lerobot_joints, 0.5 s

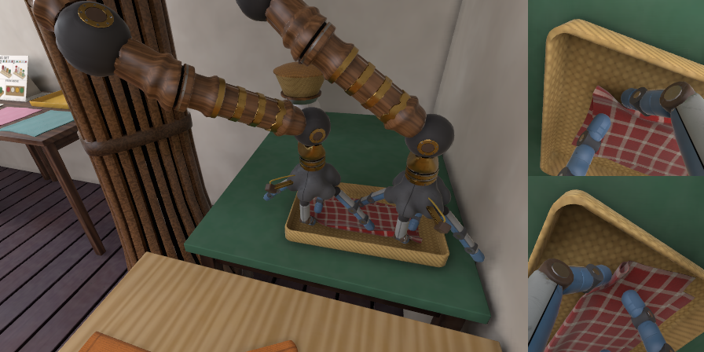R joints -12 47 -88 49 62 -58 -49, 537 245 32, -7 16 -98, -40 90 18, 24, tips 0 -20 179, 145 0 158, 0 23 179, -146 0 158. L joints -17 58 111 43 -92 -50 72, 736 373 33, -3 17 -98, 16 -97 -18, 25, tips 0 22 179, 145 0 158, 0 -23 179, -144 0 160. Torso joints 656. Base. Camera 975 -224 565, -69 49 -54, 60 80 -6
{"right_j1.pos": -12.5, "right_j2.pos": 47.0, "right_j3.pos": -87.6, "right_j4.pos": 49.3, "right_j5.pos": 61.9, "right_j6.pos": -58.0, "right_j7.pos": -48.6, "right_grip.pos": 12, "right_thumb_x.pos": 0.0, "right_thumb_y.pos": -20.5, "right_thumb_z.pos": 178.7, "right_index_x.pos": 144.8, "right_index_y.pos": 0.0, "right_index_z.pos": 158.4, "right_middle_x.pos": -0.2, "right_middle_y.pos": 23.3, "right_middle_z.pos": 178.8, "right_ring_x.pos": -145.7, "right_ring_y.pos": 0.0, "right_ring_z.pos": 157.5, "left_j1.pos": -17.3, "left_j2.pos": 58.4, "left_j3.pos": 111.3, "left_j4.pos": 43.2, "left_j5.pos": -92.4, "left_j6.pos": -49.5, "left_j7.pos": 71.9, "left_grip.pos": 13, "left_thumb_x.pos": 0.0, "left_thumb_y.pos": 21.6, "left_thumb_z.pos": 178.6, "left_index_x.pos": 145.2, "left_index_y.pos": 0.2, "left_index_z.pos": 158.3, "left_middle_x.pos": -0.2, "left_middle_y.pos": -22.8, "left_middle_z.pos": 178.9, "left_ring_x.pos": -143.9, "left_ring_y.pos": -0.3, "left_ring_z.pos": 159.5, "t1.pos": 655.8, "forward.pos": 0.0, "left.pos": 0.0, "turn_left.pos": 0.0}

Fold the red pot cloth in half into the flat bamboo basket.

{"right_j1.pos": -8.7, "right_j2.pos": 47.4, "right_j3.pos": -89.6, "right_j4.pos": 52.0, "right_j5.pos": 62.2, "right_j6.pos": -58.6, "right_j7.pos": -49.1, "right_grip.pos": 11, "right_thumb_x.pos": 0.0, "right_thumb_y.pos": -20.3, "right_thumb_z.pos": 178.6, "right_index_x.pos": 145.8, "right_index_y.pos": 0.0, "right_index_z.pos": 158.1, "right_middle_x.pos": -0.2, "right_middle_y.pos": 21.2, "right_middle_z.pos": 179.0, "right_ring_x.pos": -146.3, "right_ring_y.pos": 0.0, "right_ring_z.pos": 157.0, "left_j1.pos": -18.7, "left_j2.pos": 59.3, "left_j3.pos": 110.5, "left_j4.pos": 43.1, "left_j5.pos": -92.9, "left_j6.pos": -51.0, "left_j7.pos": 73.8, "left_grip.pos": 11, "left_thumb_x.pos": 0.0, "left_thumb_y.pos": 20.4, "left_thumb_z.pos": 178.7, "left_index_x.pos": 146.0, "left_index_y.pos": 0.2, "left_index_z.pos": 158.0, "left_middle_x.pos": -0.2, "left_middle_y.pos": -21.5, "left_middle_z.pos": 179.0, "left_ring_x.pos": -146.1, "left_ring_y.pos": -0.3, "left_ring_z.pos": 157.8, "t1.pos": 656.2, "forward.pos": -0.1, "left.pos": 0.1, "turn_left.pos": 0.0}
